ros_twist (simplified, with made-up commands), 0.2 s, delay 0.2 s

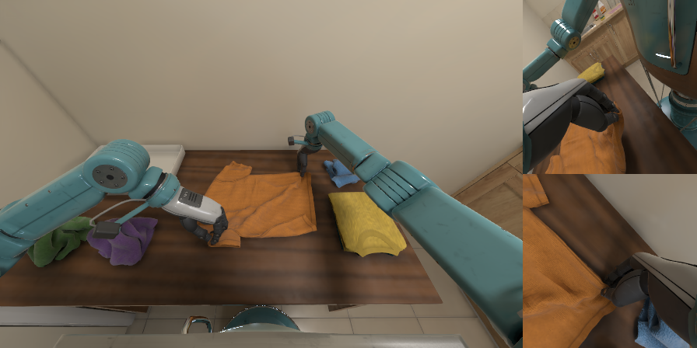R 603 -162 837, -50 0 -87, 87 0 -50, 0, tips 17 44 122, 22 57 125, 4 53 124. L 301 116 965, -17 0 -99, -9 100 1, 0, tips 17 -46 122, 22 -55 125, 5 -51 124. Base. Head 0 49. Camera 149 0 1353, 66 0 -75, 0 -100 0

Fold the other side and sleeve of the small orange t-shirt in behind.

right_twist: {linear: {x: 0.000, y: 0.000, z: 0.000}, angular: {x: 0.00, y: 0.00, z: 0.00}}
right_gripper: {position: 0.000}
right_thumb: {thumb_x: 0.000, thumb_y: 0.000, thumb_z: 0.000}
right_index: {index_x: 0.000, index_y: 0.000, index_z: 0.000}
right_middle: {middle_x: 0.000, middle_y: 0.000, middle_z: 0.000}
left_twist: {linear: {x: -0.054, y: -0.001, z: -0.091}, angular: {x: 0.00, y: 0.03, z: 0.00}}
left_gripper: {position: 0.000}
left_thumb: {thumb_x: 0.000, thumb_y: 0.000, thumb_z: 0.000}
left_index: {index_x: 0.000, index_y: 0.000, index_z: 0.000}
left_middle: {middle_x: 0.000, middle_y: 0.000, middle_z: 0.000}
cmd_vel: {linear: {x: 0.000, y: 0.000}, angular: {z: 0.00}}
head: {pan: 0.00, tilt: 0.00}
